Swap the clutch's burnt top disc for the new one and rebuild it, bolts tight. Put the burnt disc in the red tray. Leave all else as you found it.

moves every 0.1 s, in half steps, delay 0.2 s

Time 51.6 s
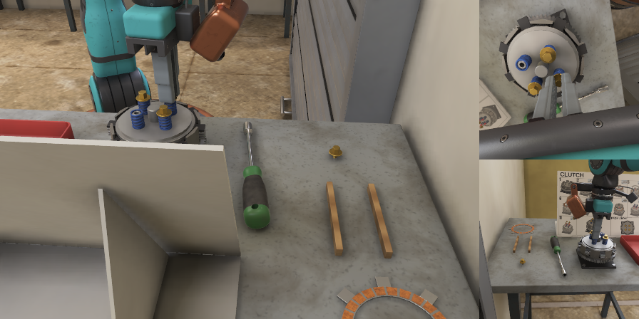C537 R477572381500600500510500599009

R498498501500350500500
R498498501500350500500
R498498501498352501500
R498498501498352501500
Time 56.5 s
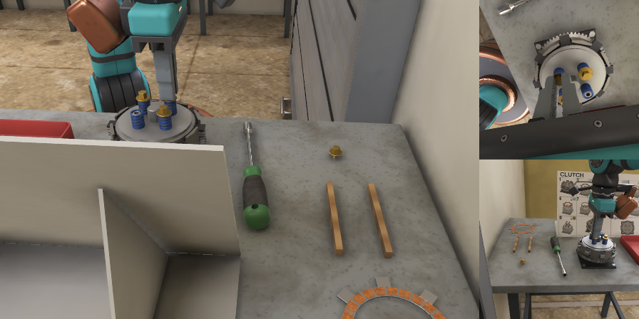C537 R477571381500600500502500400009

R498498501500352500500
R498498501500350500500
R498498501499350498500
R498498501499350498500
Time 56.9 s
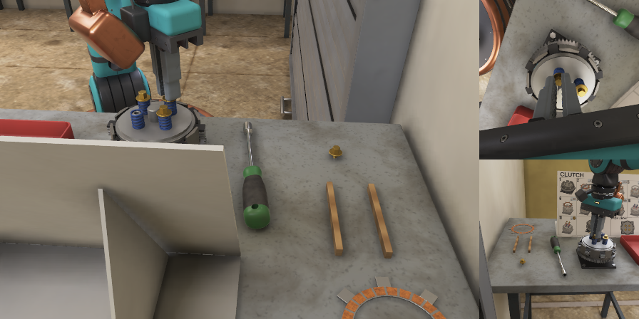C537 R477571381500600500572500430009

R498498501499350498500
R498498501499350498500
R498498501500350500500
R498498501500350500500
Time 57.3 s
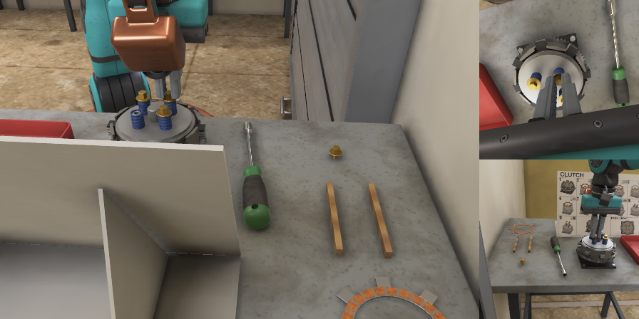C537 R477571381500600500600500505009

R498498501500350500500
R498498501500350500500
R498498501500348500500
R498498501500348500500
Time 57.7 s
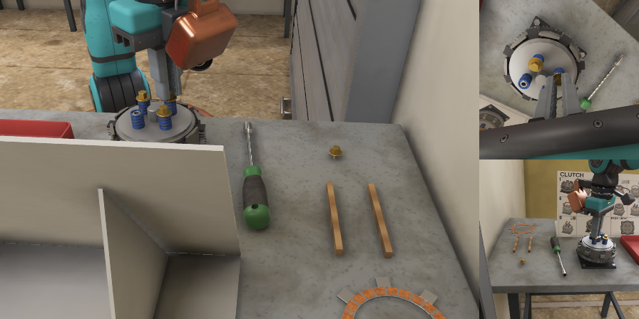C537 R477571381500600500565500576009

R498498501500350500500
R498498501500350500500
R498498501500350500500
R498498501500350500500
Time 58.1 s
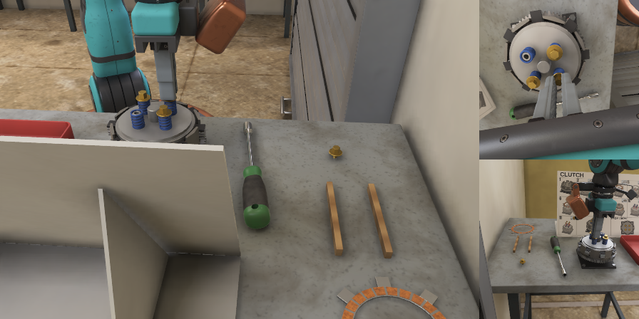C537 R477571381500600500498500600009

R498498501500350500500
R498498501500350500500
R498498501500350500500
R498498501500354500500
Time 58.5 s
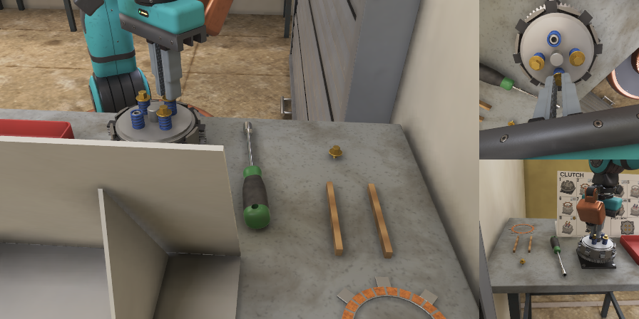C537 R477571381500600500419500559009

R498498501500382500500
R498498501500418500500
R498498501500454500500
hold
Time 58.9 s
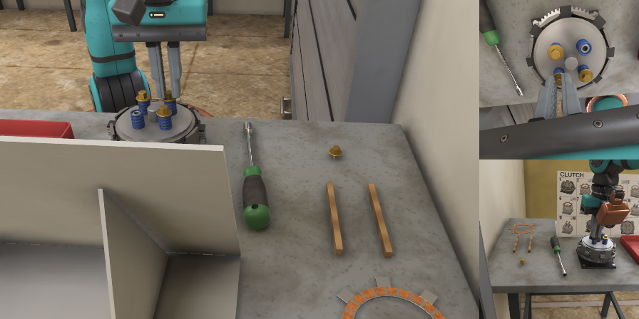C537 R477571381500600500401500490009

hold
hold
hold
hold
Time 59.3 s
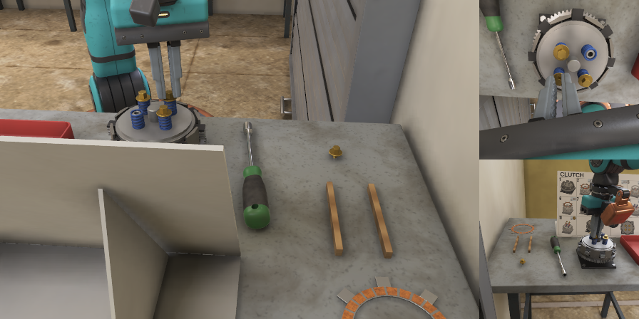C537 R477571381500600500403500476009

R498498501500522500510
R498498501500550500508
R498498501500588500500
R500498503500616500500
R500498503500636500500
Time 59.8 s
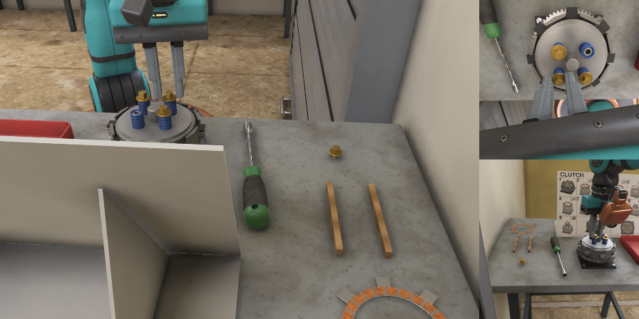C537 R477571381500600500400500490017

R500498503500646500500
R498498501500650500500
R498498501500650500500
R498498501500650500500
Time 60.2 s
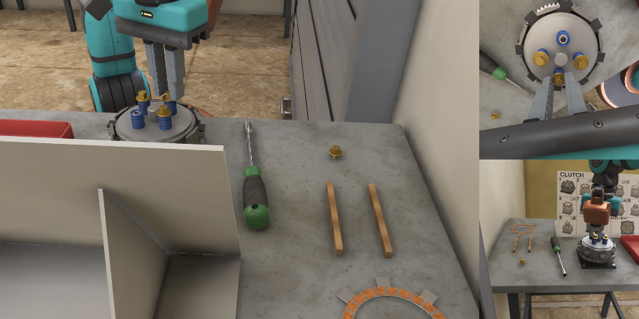C537 R477571381500600500413500550017

R498496501499650498500
R500496503499650498500
R500496503499650498500
R500498503500650500500
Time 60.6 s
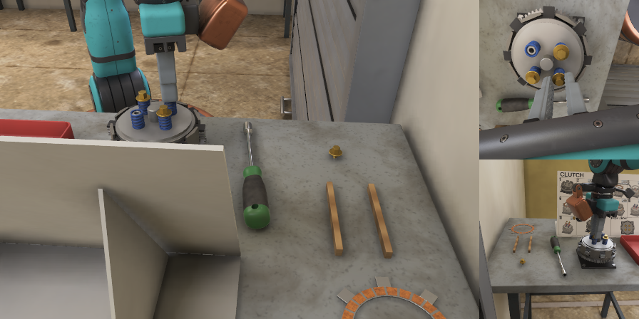C537 R477571381500600500488500599017

R498498501500650500500
R498498501500650500500
R498498501500650500500
R498498501500650500500
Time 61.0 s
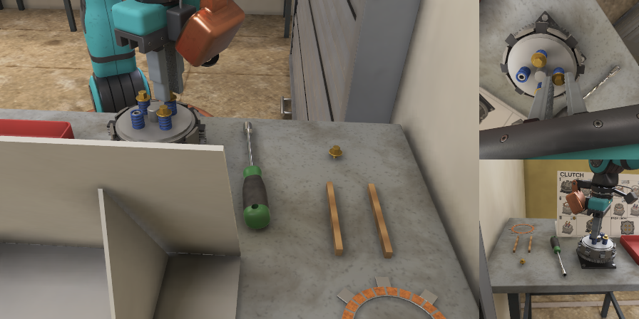C537 R477571381500600500564500577017

R498498501500650500500
R500498503500650500500
R500498503500650500500
R500498503500650500500
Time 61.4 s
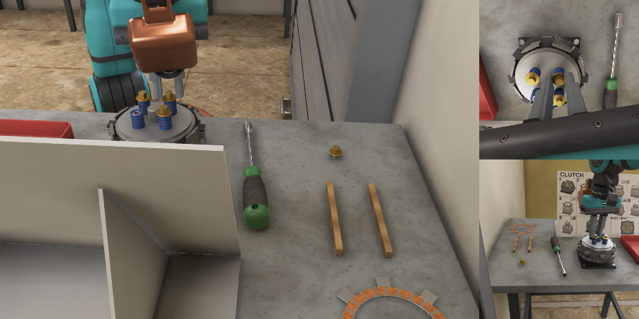C537 R477571381500600500599500516017

R498498501500650500500
R498498501500652500500
R498498501500652500500
R498498501500650500500
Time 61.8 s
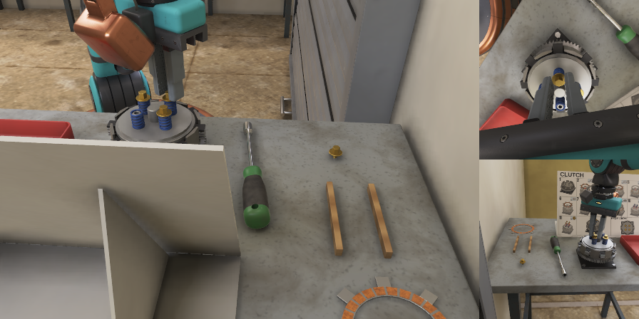C537 R477571381501600500579500439017

R498496501500644500500
R498496501500616500500
R500498503500578500483
R500498503501524502500
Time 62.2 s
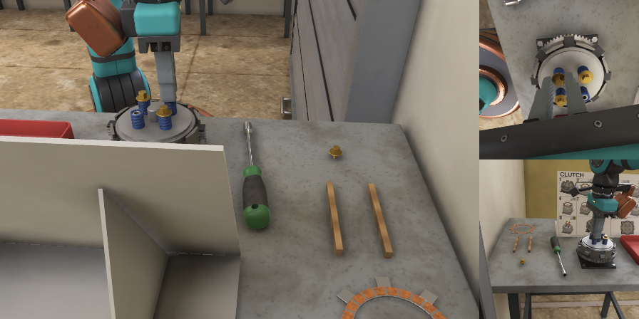C537 R477571381500600500500500400017

R500498503501472502500
R498498501500422500500
R498498501500386500500
R498498501500364500500
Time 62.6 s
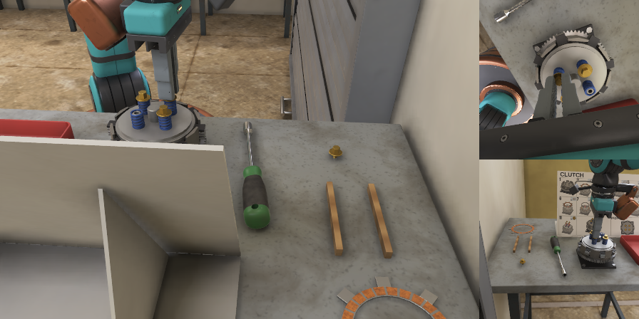C537 R477571381500600500488500401009

R498498501500354500500
R498498501500352500500
R500498503500350500500
R500498503500350500500
